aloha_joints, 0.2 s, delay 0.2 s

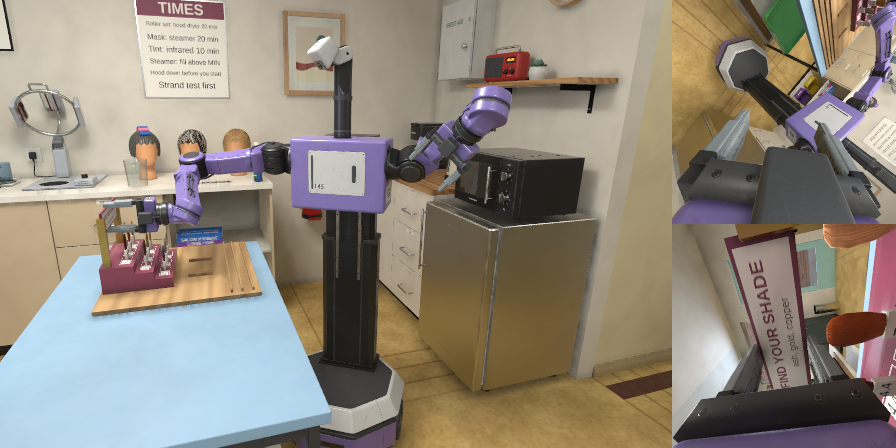R joints 76 75 87 108 -45 111 158, 567 -537 202, 54 -84 0, 0 -1 -100, 61. L joints 150 47 26 74 44 -143 48, 450 324 356, -39 -58 -72, -19 -71 67, 94. Torso joints 743. Base. Camera 1515 380 516, -93 -25 -27, -27 96 1
[2.625, 0.820, 0.457, 1.286, 0.771, -2.489, 0.842, 1.00, 1.327, 1.308, 1.516, 1.880, -0.783, 1.943, 2.760, 0.65, 0.743, 0.000, 0.000, 0.000]

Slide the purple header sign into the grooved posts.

[2.623, 0.818, 0.457, 1.285, 0.772, -2.489, 0.842, 1.00, 1.322, 1.304, 1.510, 1.873, -0.785, 1.942, 2.770, 0.54, 0.743, 0.000, 0.000, 0.000]
